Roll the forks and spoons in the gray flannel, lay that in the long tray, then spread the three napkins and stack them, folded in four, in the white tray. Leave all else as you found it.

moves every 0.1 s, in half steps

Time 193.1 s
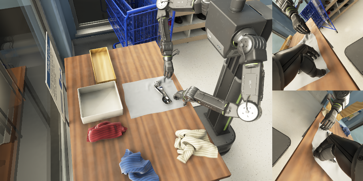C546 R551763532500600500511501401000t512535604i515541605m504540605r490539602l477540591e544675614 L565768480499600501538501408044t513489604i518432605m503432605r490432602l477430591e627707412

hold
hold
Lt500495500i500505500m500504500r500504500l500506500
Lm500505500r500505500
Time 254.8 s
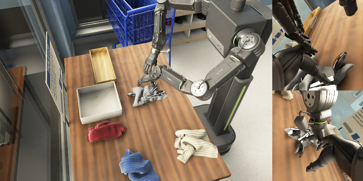C546 R520745529500600500442499419078t513494604i518585605m503585605r490585602l477584588e543669615 L511765513502600499590498457080t512512603i518411604m503411605r489410602l476412586e579707446

hold
hold
hold
Lt504485504
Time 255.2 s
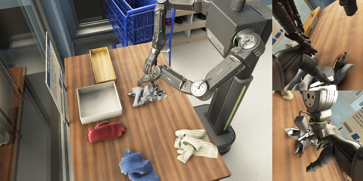C546 R520745529500600500442499419078t513494604i518585605m503585605r490585602l477584588e543669615 L511765513502600499590498457080t512512603i518411604m503411605r489410602l476412586e579707446

hold
Lt504484504
hold
L503516499
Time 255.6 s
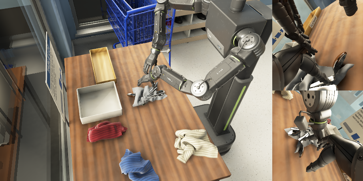C546 R520745529500600500442499419078t513494604i518585605m503585605r490585602l477584588e543669615 L511765513502600499590498457080t512512603i518411604m503411605r489410602l476412586e579707446

Lt504484504
hold
hold
Lt504483504
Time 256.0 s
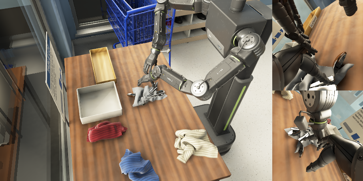C546 R520745529500600500442499419078t513494604i518585605m503585605r490585602l477584588e543669615 L511765513502600499590498457080t512512603i518411604m503411605r489410602l476412586e579707446

hold
hold
hold
hold
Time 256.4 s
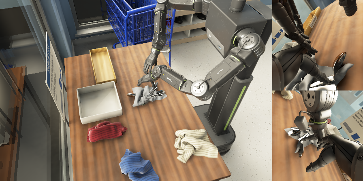C546 R520745529500600500442499419078t513494604i518585605m503585605r490585602l477584588e543669615 L511765513502600499590498457080t512511603i518411604m503411605r489410602l476412586e579707446

hold
hold
hold
Lt505483504
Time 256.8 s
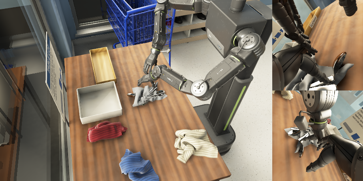C546 R520745529500600500442499419078t513494604i518585605m503585605r490585602l477584588e543669615 L511765513502600499590498457080t512511603i518411604m503411605r489410602l476412586e579707446

hold
hold
Lt505482504
hold
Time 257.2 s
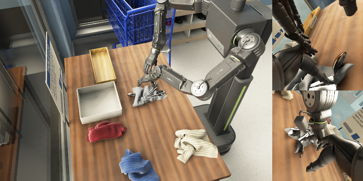C546 R520745529500600500442499419078t513494604i518585605m503585605r490585602l477584588e543669615 L511765513502600499590498457080t512511603i518411604m503411605r489410602l476412586e579707446

hold
hold
hold
hold
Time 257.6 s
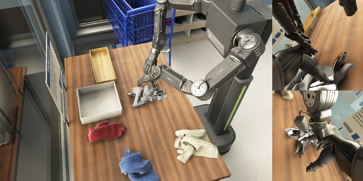C546 R520745529500600500442499419078t513494604i518585605m503585605r490585602l477584588e543669615 L511765513502600499590498457080t512511603i518411604m503411605r489410602l476412586e579706446

hold
hold
hold
hold
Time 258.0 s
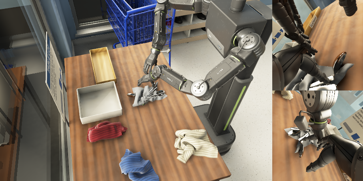C546 R520745529500600500442499419078t513494604i518585605m503585605r490585602l477584588e543669615 L511765513502600499590498457080t512511603i518411604m503411605r489410602l476412586e579706446

hold
Lt505482504
hold
hold
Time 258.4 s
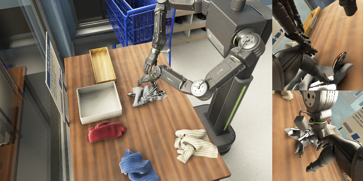C546 R520745529500600500442499419078t513494604i518585605m503585605r490585602l477584588e543669615 L511765513502600499590498457080t512511603i518411604m503411605r489410602l476412586e579706446

hold
hold
hold
hold
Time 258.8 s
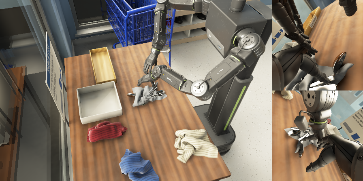C546 R520745529500600500442499419078t513494604i518585605m503585605r490585602l477584588e543669615 L511765513502600499590498457080t512511603i518411604m503411605r489410602l476412586e579706446

hold
hold
hold
hold
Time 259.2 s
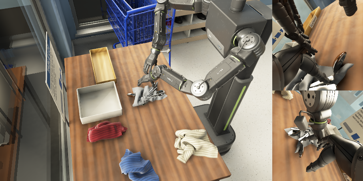C546 R520745529500600500442499419078t513494604i518585605m503585605r490585602l477584588e543669615 L511765513502600499590498457080t512511603i518411604m503411605r489410602l476412586e579706446

hold
hold
hold
hold
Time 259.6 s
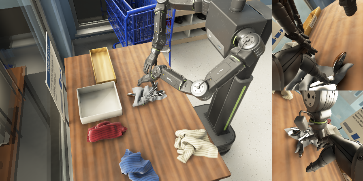C546 R520745529500600500442499419078t513494604i518585605m503585605r490585602l477584588e543669615 L511765513502600499590498457080t512511603i518411604m503411605r489410602l476412586e579706446

Lt506481504
hold
hold
hold
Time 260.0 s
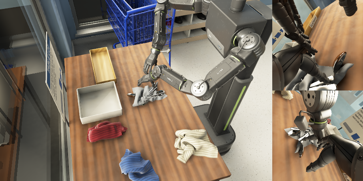C546 R520745529500600500442499419078t513494604i518585605m503585605r490585602l477584588e543669615 L511765513502600499590498457080t513511603i518411604m503411605r489410602l476412586e579706446

hold
hold
hold
hold
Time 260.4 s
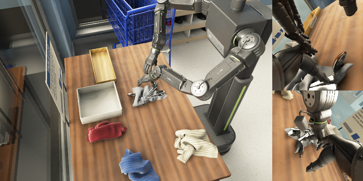C546 R520745529500600500442499419078t513494604i518585605m503585605r490585602l477584588e543669615 L511765513502600499590498457080t513511603i518411604m503411605r489410602l476412586e579706446

hold
hold
hold
hold
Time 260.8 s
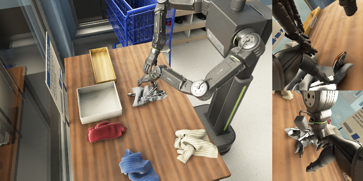C546 R520745529500600500442499419078t513494604i518585605m503585605r490585602l477584588e543669615 L511765513502600499590498457080t513511603i518411604m503411605r489410602l476412586e579706446

hold
hold
hold
hold
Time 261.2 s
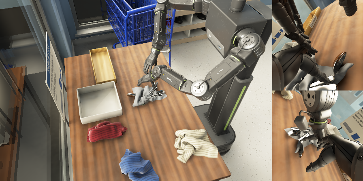C546 R520745529500600500442499419078t513494604i518585605m503585605r490585602l477584588e543669615 L511765513502600499590498457080t513511603i518411604m503411605r489410602l476412586e579706446

hold
hold
hold
hold
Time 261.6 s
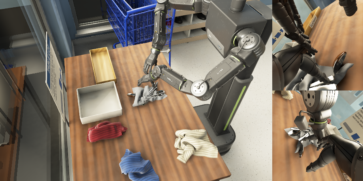C546 R520745529500600500442499419078t513494604i518585605m503585605r490585602l477584588e543669615 L511765513502600499590498457080t513511603i518411604m503411605r489410602l476412586e579706446

hold
R499502508499504497500
R498506518497510497500
R498512537494518494500
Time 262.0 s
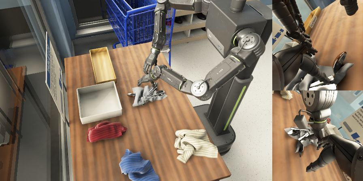C546 R520746530501600499440499420078t513494604i518585605m503585605r490585602l477584588e544669616 L511765513502600499590498457080t513511603i518411604m503411605r489410602l476412586e579706446

R495518553490526491500 Lt505481504
R495522566489532488500
R493524571487536487500
R495522568487536487500 L501516498503496505500
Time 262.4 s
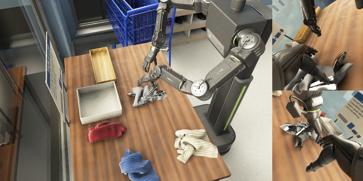C546 R519749539506600492428499431078t513494604i518585605m503585605r490585602l477584588e550671623 L511765513502600499590498457080t513511603i518411604m503411605r489410602l476412586e579706446

R495520559489532488500 L501516496503492505500
R496514543492522491500 L499518491501482503500
R498508527496514494500 L498518487502472501500e510514508
L497520482501464498500
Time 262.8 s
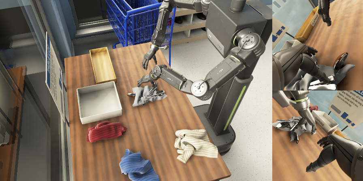C546 R519752547510599486418500442078t513494604i518585605m503585605r490585602l477584588e556672629 L511765512504600499593496464080t512510603i518411604m503411605r489410602l476412586e579707447

L498520480501460498500
L497520478499458497500
L497520478499456497500
L499520479499458497500t505483503
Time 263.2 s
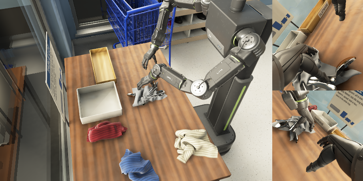C546 R518752548510598485418500443078t513494604i518585605m503585605r490585602l477584588e556672629 L510765509508600499598492483080t513510604i518411604m503411605r489410602l476412586e579708450

L498518480499460497500
L497516482499468496500
L497512489498476493500
L498508493500486494500
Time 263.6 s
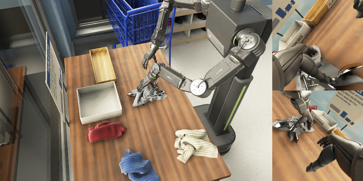C546 R518752548510598485418500443078t513494604i518585605m503585605r490585602l477584588e556672629 L510766506514599501599486503080t513510603i518411604m503411605r489410602l476412586e579709453

L499506496499494496500t504485503
R502500501 L499506497501498498500t504487503
R503500499 Lt501496501
L503504497t499505499
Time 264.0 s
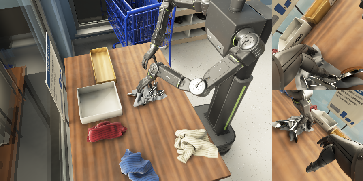C546 R518752548510598485418500443078t513494604i518585605m503585605r490585602l477584588e556672629 L509766506517599501598483507072t517496606i518411604m503412605r489410602l476412586e578709454

Lt497509498m500498501
Lt497510497
Lt497509498m500498501
Lt498507498
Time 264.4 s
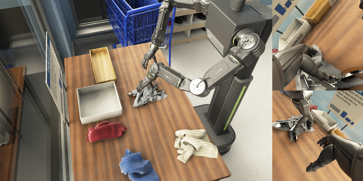C546 R518752548510598485418500443078t513494604i518585605m503585605r490585602l477584588e556672629 L509766506516599501598484507080t514507604i518411604m504412605r489410602l476412586e579709453

Lm499497500
R501500496
Lt501500500
Lm499497500
